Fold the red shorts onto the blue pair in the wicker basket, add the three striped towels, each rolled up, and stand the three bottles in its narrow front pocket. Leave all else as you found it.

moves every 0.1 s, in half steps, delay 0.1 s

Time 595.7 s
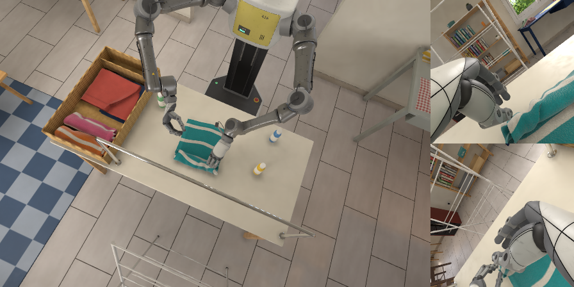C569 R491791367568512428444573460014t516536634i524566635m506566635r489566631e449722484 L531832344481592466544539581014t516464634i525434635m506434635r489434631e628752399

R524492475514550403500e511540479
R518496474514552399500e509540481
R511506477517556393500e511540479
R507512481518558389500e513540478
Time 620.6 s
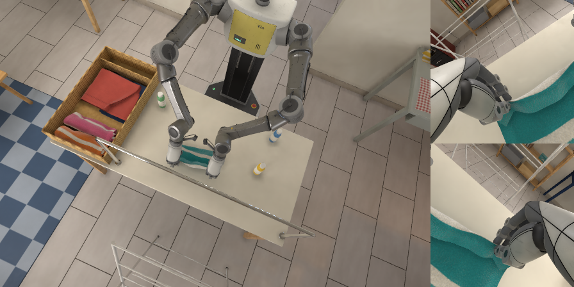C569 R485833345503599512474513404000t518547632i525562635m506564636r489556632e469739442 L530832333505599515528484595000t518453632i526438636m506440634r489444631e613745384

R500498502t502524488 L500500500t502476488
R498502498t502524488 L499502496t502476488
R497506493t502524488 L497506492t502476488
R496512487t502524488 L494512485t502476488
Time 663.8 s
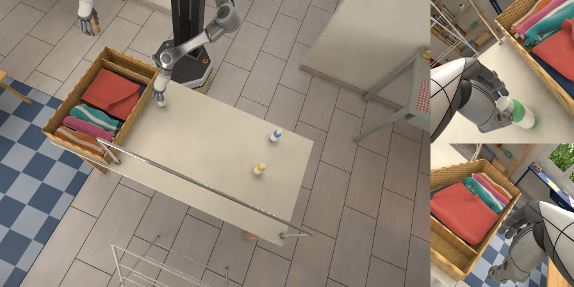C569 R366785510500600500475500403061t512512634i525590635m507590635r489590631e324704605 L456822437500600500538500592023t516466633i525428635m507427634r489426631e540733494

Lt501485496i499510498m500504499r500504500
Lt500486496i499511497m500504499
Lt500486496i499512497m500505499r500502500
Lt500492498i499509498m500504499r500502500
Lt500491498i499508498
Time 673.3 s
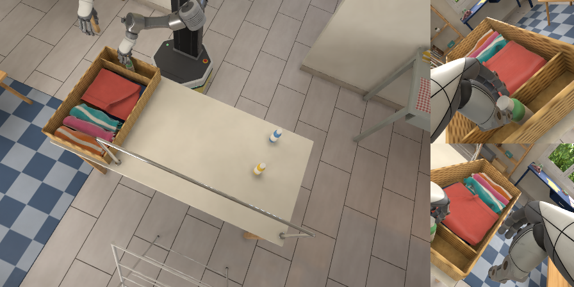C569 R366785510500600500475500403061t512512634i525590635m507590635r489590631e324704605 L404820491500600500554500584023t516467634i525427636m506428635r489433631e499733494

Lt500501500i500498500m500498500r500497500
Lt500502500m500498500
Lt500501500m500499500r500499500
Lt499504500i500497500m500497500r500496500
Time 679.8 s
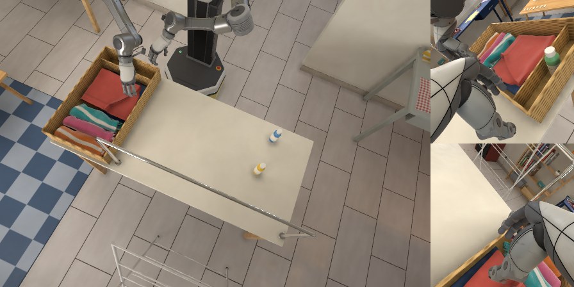C569 R430800429500600500504500400061t512512634i525590635m507590635r489590631e398719533 L458800480500600500574500568062t512488634i525410636m507410635r488409631e558717474

B506559499
B506562499
B506565500
B507567500
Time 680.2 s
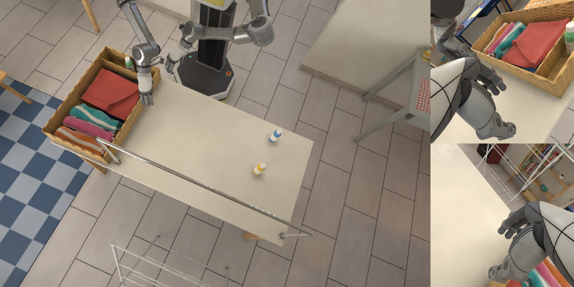C569 R454800416500600500504500400061t512512634i525590635m507590635r489590631e422719520 L482800467500600500574500567062t512488634i525410636m507410635r488409631e582717460

B507569500
B507571500
B507571500
B507572500
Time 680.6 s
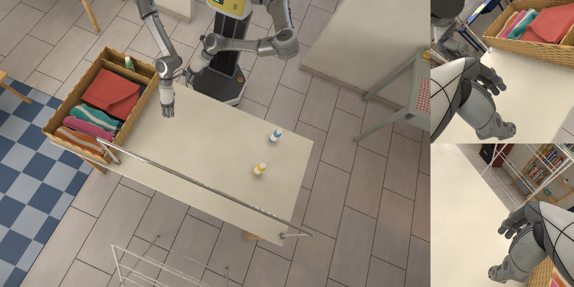C569 R482800400500600500504500400061t512512634i525590635m507590635r489590631e449719505 L510800451499600500574501567062t512488634i525410636m507410635r488409631e609717445

B507573499
B507573499
B507573500
B507572500
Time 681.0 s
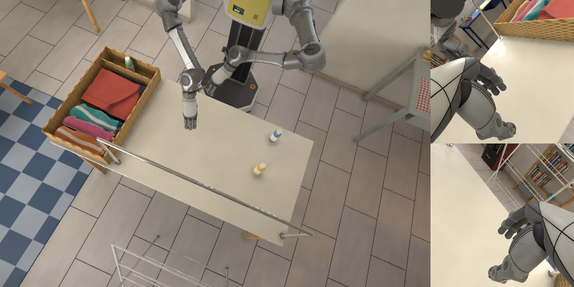C569 R510800385500600500504500400061t512512634i525590635m507590635r489590631e478719489 L538800436499600500574501567062t512488634i525410636m507410635r488409631e638717430

B507570500
B507570500
B507569500
B507566500
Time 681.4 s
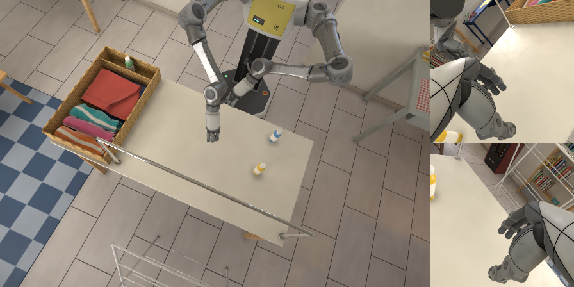C569 R537800370500600500504500400061t512512634i525590635m507590635r489590631e505719474 L565800421499600500574501567062t512488634i525410636m507410635r488409631e665717415

B506564500
B506561499
B506558499
B505554500
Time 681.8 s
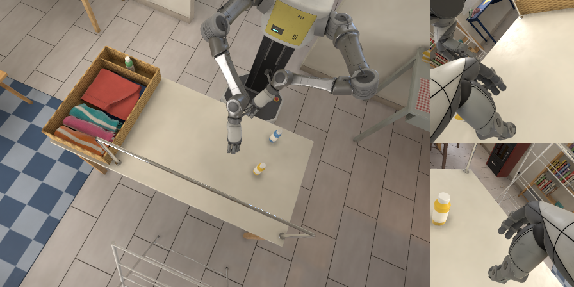C569 R561800357500600500504500400061t512512634i525590635m507590635r489590631e529719461 L590800408499600500574501567062t512488634i525410636m507410635r488409631e689717401

B505551500
B505548500
B504543500
B504539500
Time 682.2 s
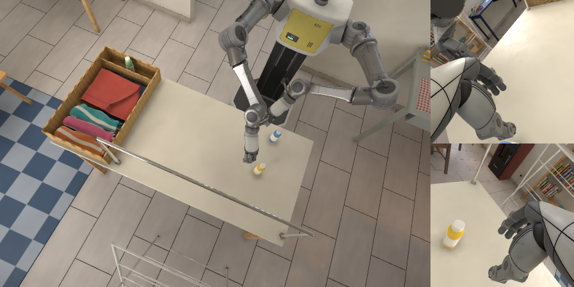C569 R580800347500600500504500400061t512512634i525590635m507590635r489590631e547719451 L608800398499600500574501567062t512488634i525410636m507410635r488409631e707717391

B504535500
B503530500
B502525500
B502521500
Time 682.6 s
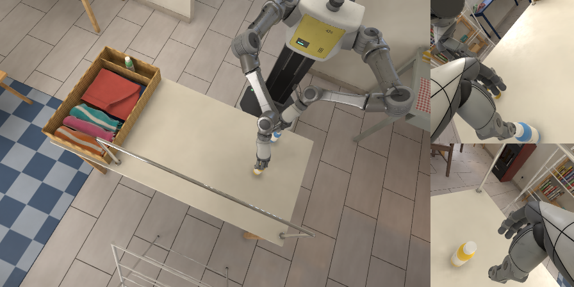C569 R592800340500600500504500400061t512512634i525590635m507590635r489590631e559719445 L620800391499600500574501567062t512488634i525410636m507410635r488409631e719717385

B502516500
B501511500
B500506500
hold
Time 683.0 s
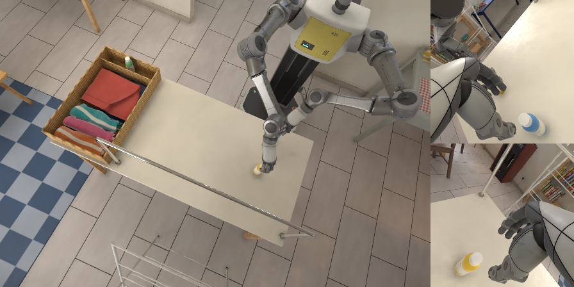C569 R597800337500600500504500400061t512512634i525590635m507590635r489590631e564719442 L625800388499600500574501567062t512488634i525410636m507410635r488409631e724717382

L497498506
hold
hold
hold
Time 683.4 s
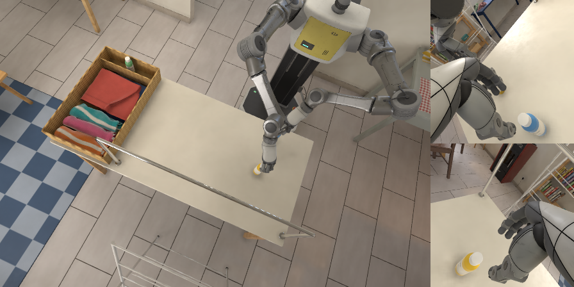C569 R596800338500600500504500400061t512512634i525590635m507590635r489590631e564719442 L624800389499600500574501567062t512488634i525410636m507410635r488409631e724717382

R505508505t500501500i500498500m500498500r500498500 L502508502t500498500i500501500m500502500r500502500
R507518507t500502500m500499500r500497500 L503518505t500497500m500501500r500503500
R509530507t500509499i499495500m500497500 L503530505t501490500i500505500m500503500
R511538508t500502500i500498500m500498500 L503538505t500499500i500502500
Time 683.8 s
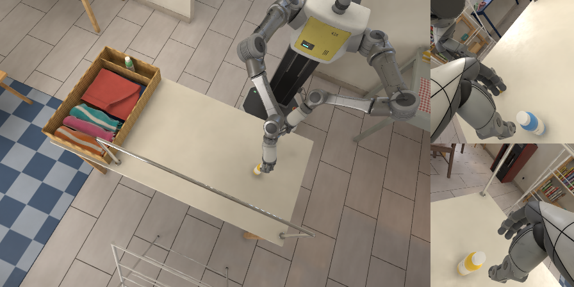C569 R597804338500600500504500400057t513515634i525587635m507588635r489588631e564722441 L625804389499600500574501567056t513484634i525412636m507412635r488412631e724720382

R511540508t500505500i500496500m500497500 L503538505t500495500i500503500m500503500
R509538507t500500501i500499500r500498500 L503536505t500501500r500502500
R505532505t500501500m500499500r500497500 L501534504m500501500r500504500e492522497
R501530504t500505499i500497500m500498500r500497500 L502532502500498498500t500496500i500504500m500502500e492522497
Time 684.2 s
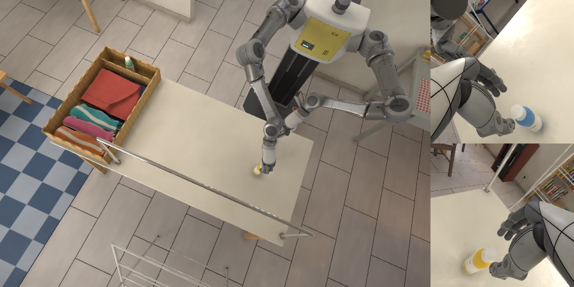C569 R599812339500600500504500400051t513518635i525584635m507585635r489586631e564728441 L625812389499600500574500567051t513482634i525415636m506414635r488414631e723727381

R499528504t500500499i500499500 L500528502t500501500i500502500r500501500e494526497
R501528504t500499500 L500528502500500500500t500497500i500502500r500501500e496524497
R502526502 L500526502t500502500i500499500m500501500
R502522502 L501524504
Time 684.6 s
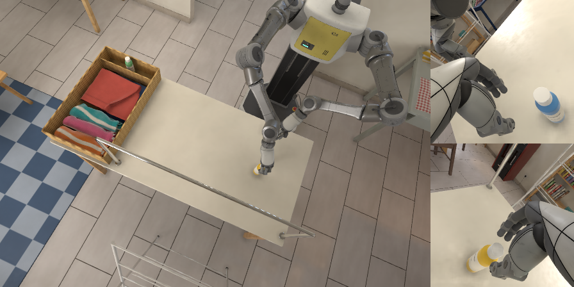C569 R599819339500600500504500400049t513518634i525583635m507584635r489584631e565733440 L625819389500600500574500568048t514480634i525417636m506416635r488416631e722732380

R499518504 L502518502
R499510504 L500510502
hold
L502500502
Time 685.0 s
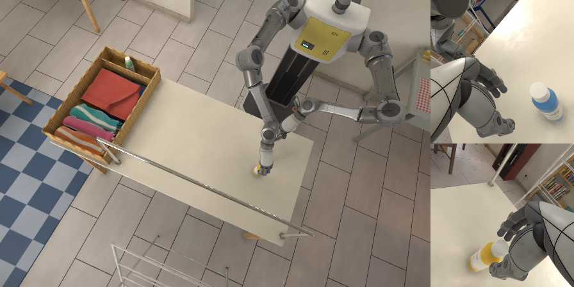C569 R599822339500600500504500400049t513518634i525583635m507584635r489584631e565735440 L625822389500600500574500568049t513482634i525416636m506416635r488416631e722735380

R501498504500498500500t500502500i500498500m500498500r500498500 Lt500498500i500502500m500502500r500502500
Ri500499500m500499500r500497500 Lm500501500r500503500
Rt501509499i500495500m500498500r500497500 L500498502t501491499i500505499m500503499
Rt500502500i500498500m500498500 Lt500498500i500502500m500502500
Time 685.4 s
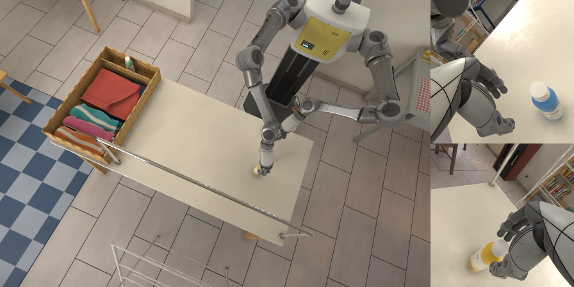C569 R599822339500600500504500400045t514521634i525581635m507582635r489582631e565735440 L626822389500600500574500568044t514479634i525419635m506418635r488419631e722735380

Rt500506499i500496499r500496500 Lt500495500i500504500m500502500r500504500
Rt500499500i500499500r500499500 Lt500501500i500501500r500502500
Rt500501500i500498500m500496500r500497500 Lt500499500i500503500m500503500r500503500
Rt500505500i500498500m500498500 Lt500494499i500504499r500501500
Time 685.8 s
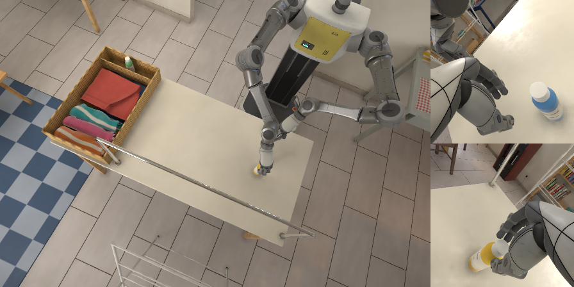C569 R599822339500600500505500400039t514524634i525578635m507580635r489579631e565735440 L625822389500600500574500568039t514476634i525422635m506421635r488422631e722735380

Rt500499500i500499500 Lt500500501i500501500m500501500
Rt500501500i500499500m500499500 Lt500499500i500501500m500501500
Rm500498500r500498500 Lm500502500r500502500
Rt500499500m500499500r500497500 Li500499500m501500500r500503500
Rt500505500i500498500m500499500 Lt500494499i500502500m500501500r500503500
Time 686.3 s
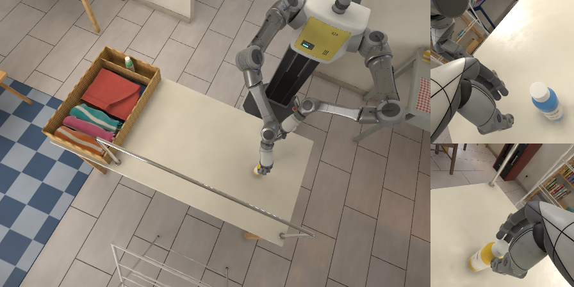C569 R599822339500600500505500400035t514526634i525577635m507577635r489576631e565735440 L625822389500600500574500568034t515474634i525424635m507423635r489424631e722735380

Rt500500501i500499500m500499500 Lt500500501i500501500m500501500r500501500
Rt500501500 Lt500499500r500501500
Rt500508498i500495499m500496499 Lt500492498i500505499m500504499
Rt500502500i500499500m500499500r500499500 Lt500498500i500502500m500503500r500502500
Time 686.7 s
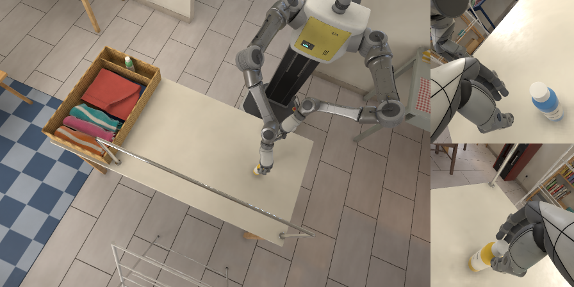C569 R599822339500600500505500400030t515529634i525574635m506575635r489574631e565735440 L625822389500600500574500568029t515470634i525426635m507425635r489426631e722735380

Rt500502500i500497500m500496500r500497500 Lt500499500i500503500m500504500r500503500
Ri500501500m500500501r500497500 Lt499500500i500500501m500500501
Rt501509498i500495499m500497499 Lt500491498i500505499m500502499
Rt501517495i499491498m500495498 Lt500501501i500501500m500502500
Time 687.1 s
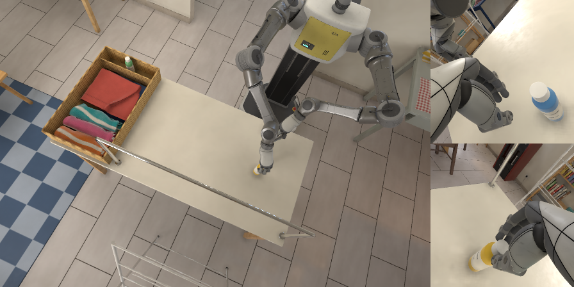C569 R599822339500600500505500400024t516532634i525572635m506573635r489571631e565735440 L625822389500600500574500568022t516466633i525429635m507428635r489429631e722735380

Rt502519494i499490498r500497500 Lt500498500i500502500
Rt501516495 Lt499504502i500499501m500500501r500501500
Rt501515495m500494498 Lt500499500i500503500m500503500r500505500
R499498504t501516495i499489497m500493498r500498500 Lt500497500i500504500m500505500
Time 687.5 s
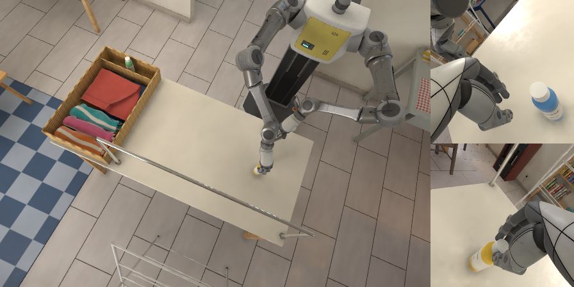C569 R599822339500600500505500400020t516535633i525571635m507572635r489569631e565735440 L625822389500600500574500568021t516467634i525431635m507430635r489430631e722735380

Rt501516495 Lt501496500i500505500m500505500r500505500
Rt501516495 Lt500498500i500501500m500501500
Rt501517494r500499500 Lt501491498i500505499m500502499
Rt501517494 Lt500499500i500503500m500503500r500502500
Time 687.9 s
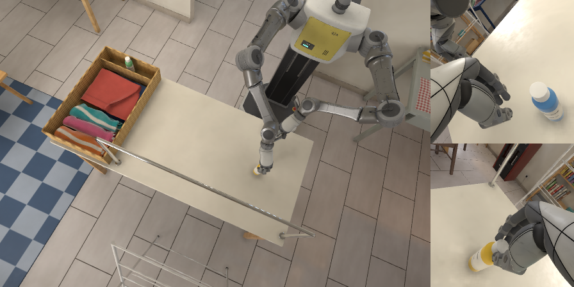C569 R599822339500600500505500400020t516535633i525570635m507572635r489567631e565735440 L625822389500600500574500568011t517462634i525435635m507434635r489435631e722735380

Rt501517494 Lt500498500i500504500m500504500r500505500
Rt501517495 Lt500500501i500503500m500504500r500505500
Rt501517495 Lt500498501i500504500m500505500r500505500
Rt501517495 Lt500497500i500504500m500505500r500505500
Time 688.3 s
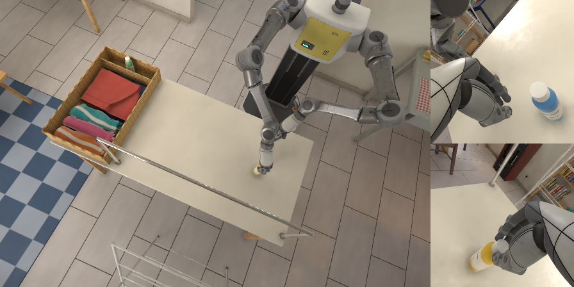C569 R599822339500600500505500400020t516535633i525570635m507572635r489567631e565735440 L625822389500600500574500568004t517460634i525440635m507439635r489440631e722735380

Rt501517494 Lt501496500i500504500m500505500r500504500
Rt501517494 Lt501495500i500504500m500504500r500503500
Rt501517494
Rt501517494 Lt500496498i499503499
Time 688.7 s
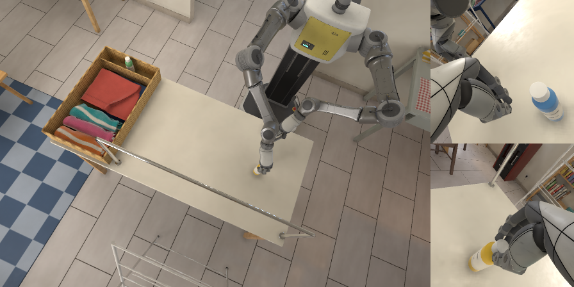C569 R599822339500600500504500400020t516535633i525570635m507572635r489567631e565735440 L625822389500600500574500568000t517456635i525444636m507445635r489445632e722735380

Rt501517494 Lt501488495i498508497m500504498
Rt501517494 Lt501487495i498508497
Rt501517494 Lt501492498i499505498m500502499
Rt501517494 L500496502t500496499i500502499m500499500r500498500
Rt501517495 L500494502t500501500i500499500m500498501
Rt501517495i498489497 L500492502t499507500i500493500m500493500r500493500
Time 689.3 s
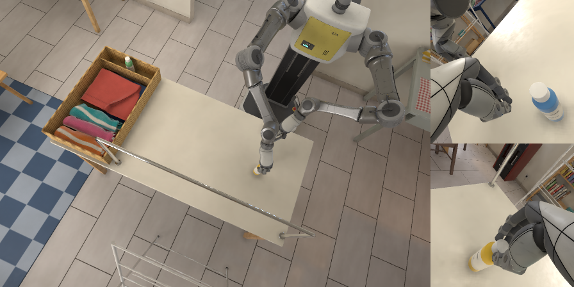C569 R599822339500600500505500400020t516535633i525570635m507572635r489567631e565735440 L625821389500600500574500568000t518455634i525443636m507445635r489443631e722735380

Rt501517494 L502492502t499503500i500498500m500497500r500498500
Rt501517494 L502492502t499505500i500496500m500495500r500496500
Rt501517494 L500490502
Rt500517494 L500488502t499505500i500495500m500494500r500494500
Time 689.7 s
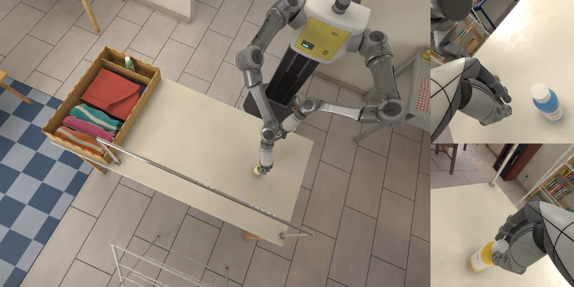C569 R599822339500600500505500400020t516535633i525570635m507572635r489567631e565735440 L625820389500600500574500568005t517460634i525439635m507439635r489439631e722733380

Rt500517495 L500488502t500502500i500498500m500498500r500498500
Rt500517495 L500486502t499504500i500496500m500496500r500496500
Rt500517494 L499486504t500502500i500498500m500498500r500498500
Rt500517494 L499490506t499505500i500495500m500495500r500495500
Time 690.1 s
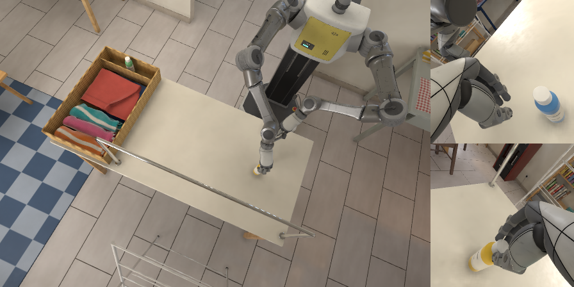C569 R599822339500600500505500400020t516535634i525570635m507572635r489567631e565735440 L625817389500600500574500568014t516464634i525435635m507434635r489434631e722731380

Rt500517494 L497492510t499507500i500493500m500493500r500493500
Rt500517494 L494492513t498509500i500490500m500490500r500490500
Rt500517494 L492492515t498510500i500489500m500489500r500489500
Rt500517495 L492492517t498511500i500489500m500489500r500489500
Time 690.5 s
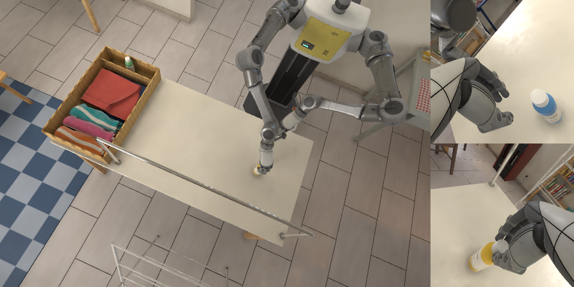C569 R599822339500600500505500400020t516535633i525570635m507572635r489567631e565735440 L624816392500600500574500568033t515474634i525424635m507424635r489424631e721731380

Rt500517495 L489494519t500500501i500501500m500501500r500501500e480494501
Rt500517495e507500493 L489496521t500501500i500501500m500501500r500501500
Rt500517494 L489498521t500502500i500498500m500498500r500498500
Rt500517494 L486498524t499507499i500492500m500492500r500492500
